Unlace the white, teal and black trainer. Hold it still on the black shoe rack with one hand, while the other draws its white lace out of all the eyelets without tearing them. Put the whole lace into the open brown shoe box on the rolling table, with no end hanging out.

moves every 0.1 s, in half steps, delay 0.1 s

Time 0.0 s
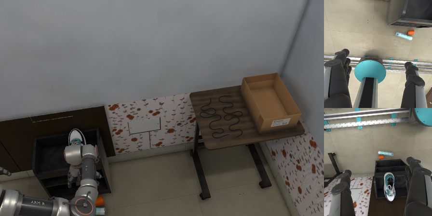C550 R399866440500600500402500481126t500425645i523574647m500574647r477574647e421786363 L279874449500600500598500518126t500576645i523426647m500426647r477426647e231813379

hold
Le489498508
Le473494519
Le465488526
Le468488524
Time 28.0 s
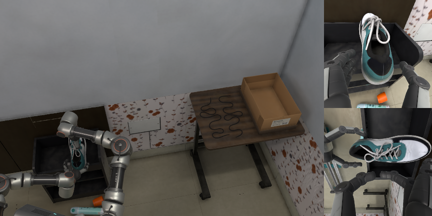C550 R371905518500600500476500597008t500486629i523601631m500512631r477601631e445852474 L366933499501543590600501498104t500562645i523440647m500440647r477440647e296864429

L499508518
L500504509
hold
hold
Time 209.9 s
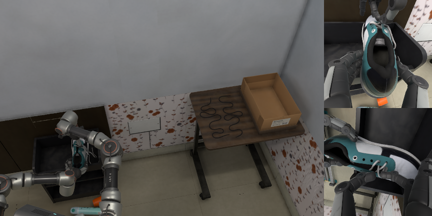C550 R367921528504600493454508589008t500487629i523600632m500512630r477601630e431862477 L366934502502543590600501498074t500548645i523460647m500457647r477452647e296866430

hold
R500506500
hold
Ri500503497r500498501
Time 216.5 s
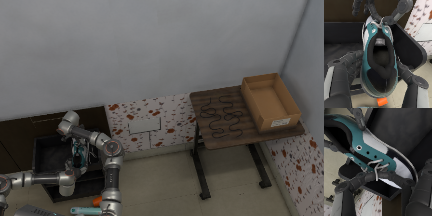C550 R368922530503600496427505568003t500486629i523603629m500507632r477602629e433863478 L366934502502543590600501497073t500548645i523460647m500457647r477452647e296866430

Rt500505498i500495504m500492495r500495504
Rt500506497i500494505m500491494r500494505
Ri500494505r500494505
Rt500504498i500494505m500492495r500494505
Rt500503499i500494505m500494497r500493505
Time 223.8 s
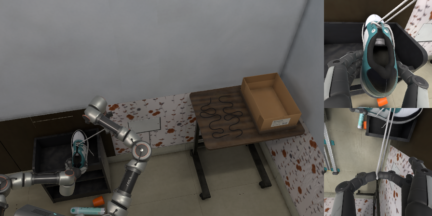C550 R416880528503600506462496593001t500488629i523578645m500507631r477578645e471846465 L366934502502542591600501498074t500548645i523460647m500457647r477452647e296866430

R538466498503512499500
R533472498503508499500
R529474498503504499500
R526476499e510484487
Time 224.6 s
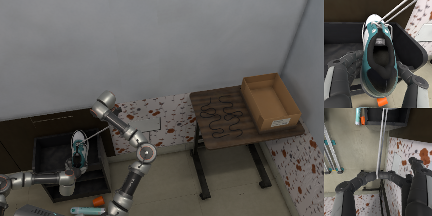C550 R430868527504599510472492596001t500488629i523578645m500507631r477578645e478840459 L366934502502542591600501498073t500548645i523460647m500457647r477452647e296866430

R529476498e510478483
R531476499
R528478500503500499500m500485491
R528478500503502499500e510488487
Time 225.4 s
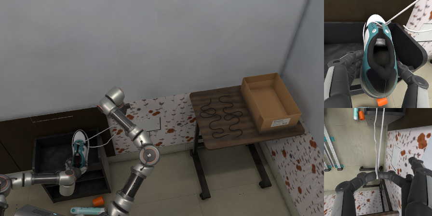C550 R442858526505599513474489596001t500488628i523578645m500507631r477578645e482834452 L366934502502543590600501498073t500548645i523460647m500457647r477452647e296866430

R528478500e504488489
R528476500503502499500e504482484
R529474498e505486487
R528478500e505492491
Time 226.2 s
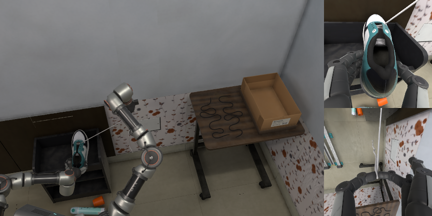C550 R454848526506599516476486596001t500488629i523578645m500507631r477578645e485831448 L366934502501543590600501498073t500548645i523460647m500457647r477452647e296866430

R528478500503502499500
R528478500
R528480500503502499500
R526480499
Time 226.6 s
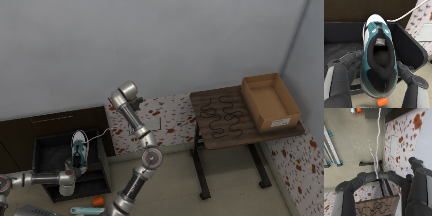C550 R461843526506598517477485596001t500488629i523578645m500507631r477578645e485830447 L366934502501543590600501498073t500548645i523460647m500457647r477452647e296866430

R526478499503502499500
R528478500
R528478500
R525480500503500499500
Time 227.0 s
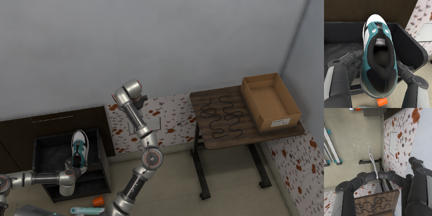C550 R467839525506598519479483596001t500488629i523578645m500507631r477578645e485829446 L366934502501543590600500498073t500548645i523460647m500457647r477452647e296866430

R522484498503502499500
R514490499501502498500
hold
hold
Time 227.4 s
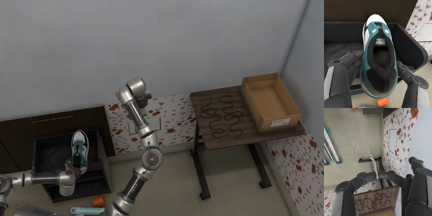C550 R471835525507598520479482596001t500488629i523578645m500507631r477578645e485828446 L366934502501543590600501498073t500548645i523460647m500457647r477452647e296866430

hold
hold
hold
R499502502
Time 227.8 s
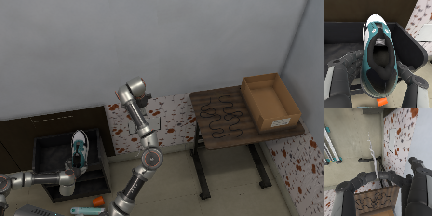C550 R471835525507598520479482596001t500488629i523578645m500507631r477578645e485828446 L366934502501543590600500498073t500548645i523460647m500457647r477452647e296866430

hold
hold
hold
hold
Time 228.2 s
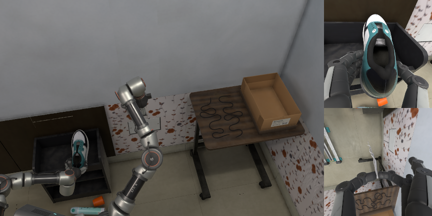C550 R471835525507598520479482596001t500488629i523578645m500507631r477578645e485828446 L366934502501543590600501498073t500548645i523460647m500457647r477452647e296866430

hold
hold
hold
hold
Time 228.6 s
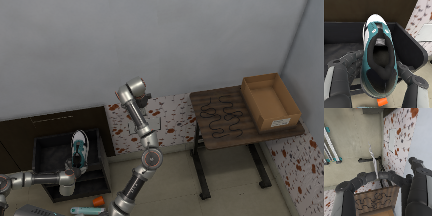C550 R471835525507598520479482596001t500488629i523578645m500507631r477578645e485828446 L366934502501543590600501498073t500548645i523460647m500457647r477452647e296866430

hold
hold
hold
hold
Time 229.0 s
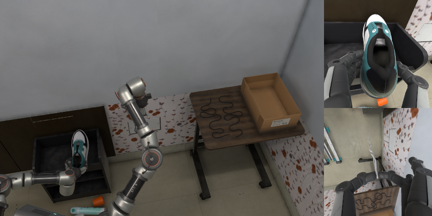C550 R471835525507598520479482596001t500488629i523578645m500507631r477578645e485828446 L366934502501543590600501498073t500548645i523460647m500457647r477452647e296866430

hold
hold
hold
hold
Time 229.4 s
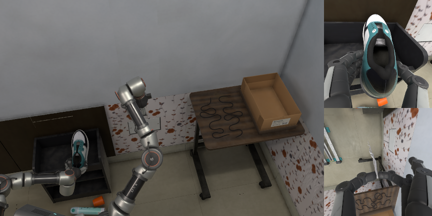C550 R471835525507598520479482596001t500488629i523578645m500507631r477578645e485828446 L366934502501543590600501498073t500548645i523460647m500457647r477452647e296866430

hold
hold
hold
hold
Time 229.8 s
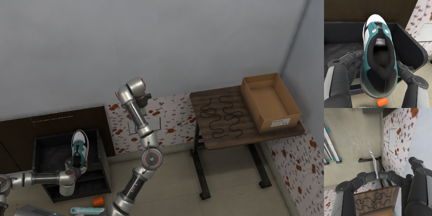C550 R471835525507598520479482596001t500488629i523578645m500507631r477578645e485828446 L366934502501543590600501498073t500548645i523460647m500457647r477452647e296866430

hold
hold
hold
hold
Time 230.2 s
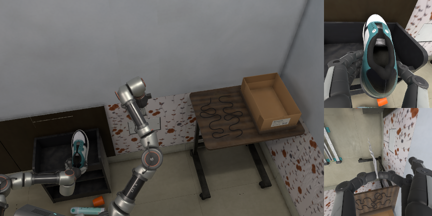C550 R471835525507598520479482596001t500488629i523578645m500507631r477578645e485828446 L366934502501543590600501498073t500548645i523460647m500457647r477452647e296866430

hold
hold
hold
hold
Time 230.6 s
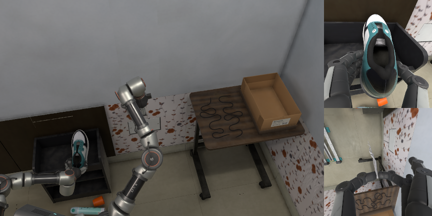C550 R471835525507598520479482596001t500488629i523578645m500507631r477578645e485828446 L366934502501543590600501498073t500548645i523460647m500457647r477452647e296866430

hold
hold
hold
hold
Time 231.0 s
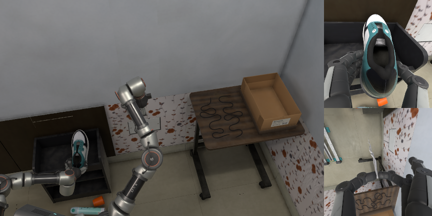C550 R471835525507598520479482596001t500488629i523578645m500507631r477578645e485828446 L366934502501543590600501498073t500548645i523460647m500457647r477452647e296866430

hold
hold
hold
hold
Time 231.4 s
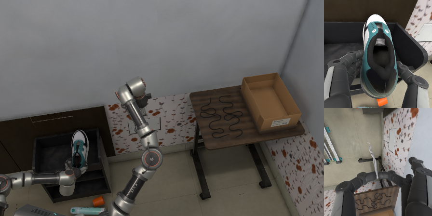C550 R471835525507598520479482596001t500488629i523578645m500507631r477578645e485828446 L366934502501543590600501498073t500548645i523460647m500457647r477452647e296866430

hold
hold
hold
hold
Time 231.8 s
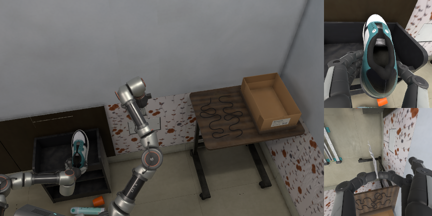C550 R471835525507598520479482596001t500488629i523578645m500507631r477578645e485828446 L366934502501543590600501498073t500548645i523460647m500457647r477452647e296866430

hold
hold
hold
hold
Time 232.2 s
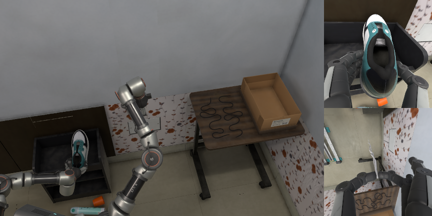C550 R471835525507598520479482596001t500488629i523578645m500507631r477578645e485828446 L366934502501543590600501498073t500548645i523460647m500457647r477452647e296866430

hold
Lt500475497i500510499r500513499
Lt500488500i500505500m500506500r500506500
Lt500501500i500500501m500500501r500500501
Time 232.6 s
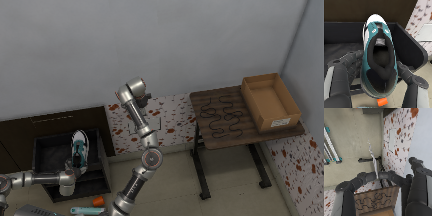C550 R471835525507598520479482596001t500488629i523578645m500507631r477578645e485828446 L366934502501543590600501498073t500548645i523460647m500457647r477452647e296866430

Li500499500m500499500r500499500
Lt500502500i500499500m500499500r500499500
Lt500502500i500498500m500498500r500498500
Lt500503500i500497500m500497500r500497500
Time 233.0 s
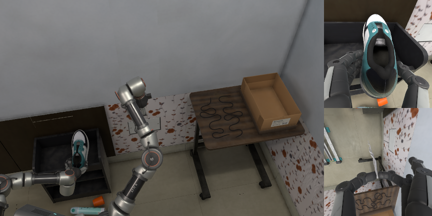C550 R471835525507598520479482596001t500488629i523578645m500507631r477578645e485828446 L366935502501543590600501498078t500550645i523458647m500455647r477450647e296866430

Lt500509500i500486500m500490500r500491500
Lt500511500i500482499m500486499r500487499
Li500485499r500490499
Lr500496499
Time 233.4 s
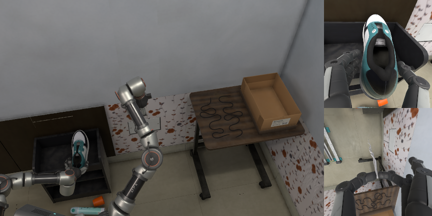C550 R471835525507598520479482596001t500488629i523578645m500507631r477578645e485828446 L366935502501543590600501498092t500557645i523447647m500447647r477443647e296866430

Lm500497500r500501500
Li500499500
Lt500501500
hold
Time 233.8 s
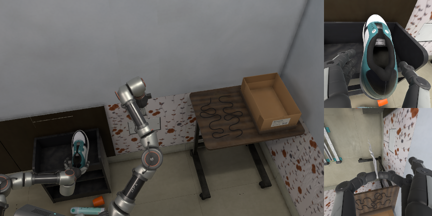C550 R471835525507598520479482596001t500488629i523578645m500507631r477578645e485828446 L366935502501543590600501498104t500562645i523440646m500440647r477439647e296866430

hold
hold
R509488500503500499500e498492492 L500492484
R519476499505500498500 L499484465
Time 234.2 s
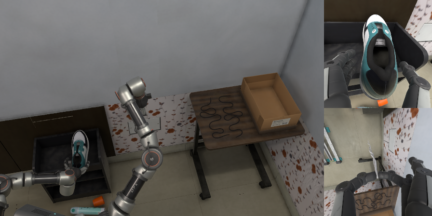C550 R471835525507598520479482596001t500488629i523578645m500507631r477578645e485828446 L366935502501543590600501498105t500562645i523439646m500440647r477439647e296866430

R523468497506500497500 L500476452e491472495
R524470498506500497500 L500472443e494468494
R526470499509500496500 L500472438e492468493
R526468499509500496500 L498470439
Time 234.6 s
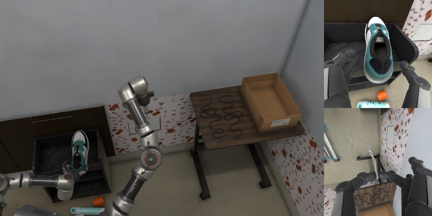C550 R477828525509596525479477595001t500488629i523578645m500507631r477578645e484825443 L366929490501543590600501498105t500562645i523439646m500440647r477440647e294859428

R526468499506500497500 L491468442
R525468500506500497500 L484468447
R523468499509500496500 L476468450
R524468498509500496500 L468466455
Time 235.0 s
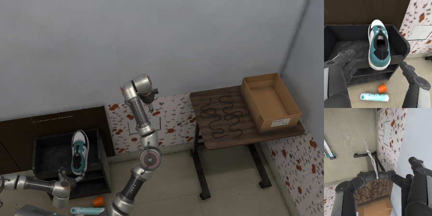C550 R482822525511595530478473594001t500488629i523578645m500507631r477578645e483823443 L364923479502543590600501498105t500562645i523439646m500440647r477440647e291855427

R526468499507500495500 L470472464
R525470500507500495500 L477480476
R523472499506500497500 L486488488
R521476500505500498500
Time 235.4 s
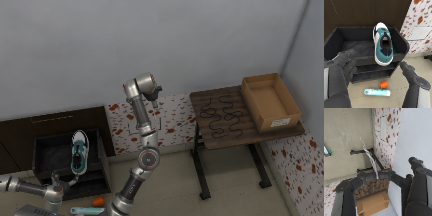C550 R487815525514592536477468592001t500488629i523578645m500507631r477578645e482821442 L358917471502543590600501498105t500562645i523439646m500440647r477440647e285849424

R512486500504500497500
hold
hold
R500500500
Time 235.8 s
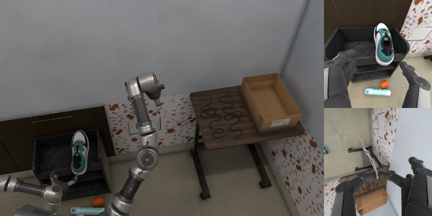C550 R490812525515591538477465591001t500488629i523578645m500507631r477578645e480819442 L357916470501543590600501498105t500562645i523439646m500440647r477440647e285849423

hold
hold
hold
hold
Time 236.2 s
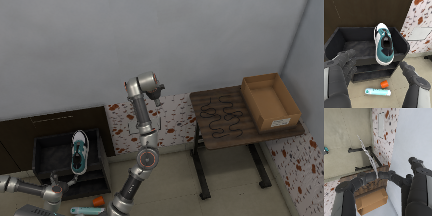C550 R490812525515591538477466591001t500488629i523578645m500507631r477578645e480819442 L357916471501543590600501498105t500562645i523439646m500440647r477440647e285849423

R500498500
R500494500e500490496 L500496500e502492501
R500488500e503484495 L500488500e502484501
R500480500e501480498 L500480500e500480500
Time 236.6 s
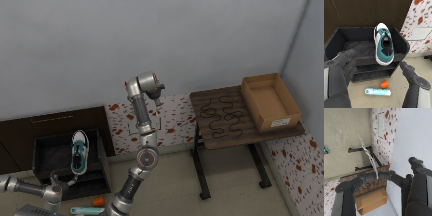C550 R490811525515591538477466591001t500488629i523578645m500507631r477578645e480818441 L357916471501543590600501498105t500562645i523439646m500440647r477440647e285848423

R500476500e500476500 L500476500e500476500
R499470502e501470498 L500470500e500470500
R500464500e503464499 L500464500e500464500
R500458500e500460500 L500458500e500458500
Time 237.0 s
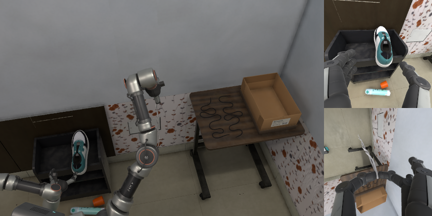C550 R490805525515591538477466591001t500488629i523578645m500507631r477578645e480812441 L357910471501543590600501498105t500562645i523439646m500440647r477440647e285842423

R500454500e495454502 L500454500e498454499
R500448500e487450502 L500448500e497452496
R500450500e490454501 L500452500e497454498
R500456500e497458501 L500456500e498456499
